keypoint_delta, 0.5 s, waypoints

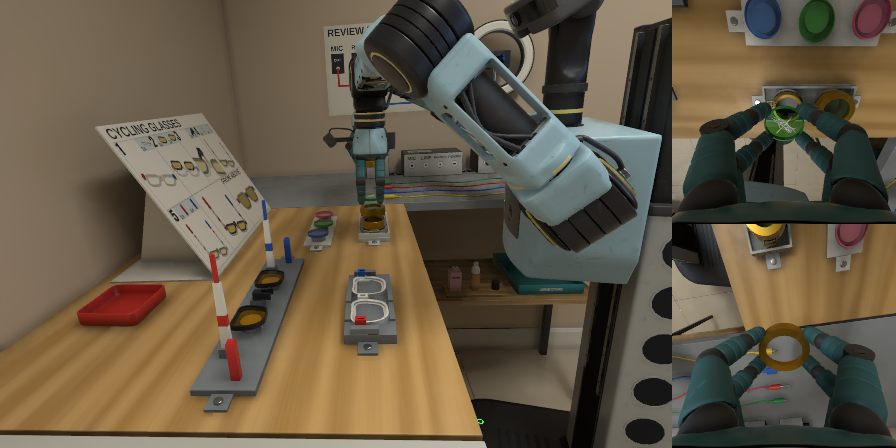R 76 164 1008, 0 100 0, -98 0 21, 37, tips 19 -26 131, 19 27 131, -19 28 131, -19 -27 131. L 59 198 783, -1 100 1, 8 -1 100, 26, tips 19 21 130, 19 -21 131, -19 -20 130, -19 21 131. Base. Camera 290, -2 31 95, 100 6 0

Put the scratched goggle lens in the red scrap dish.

R500500499486499503515499497t499511497i502480494m502480494r502519494 L432437310425476535424487566t500497499i500507498m500506498r500493498 B500500500
